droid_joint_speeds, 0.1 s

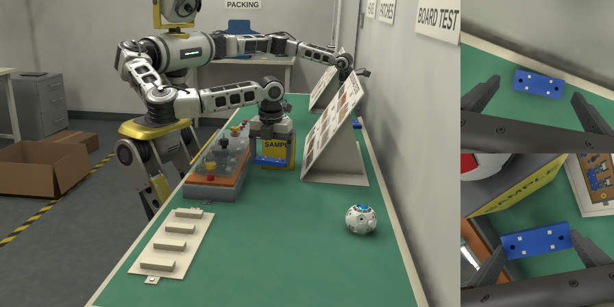R joints 69 30 -67 80 -105 95 126, 512 -144 861, -2 10 -100, 99 17 0, 95. L joints 92 66 -106 63 -92 62 -150, 520 559 864, 25 15 -95, 52 -85 0, 110. Torso joints 369. Base. Camera 1067 -1178 1291, -53 78 -33, 83 56 0

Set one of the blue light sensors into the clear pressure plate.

[0.28, 0.17, 0.08, 0.24, 0.32, 0.38, -0.94, 0.19, 0.00, 0.00, 0.00, -0.01, 0.00, 0.00, 0.00, 0.00, 0.000, 0.000, 0.000, 0.00]
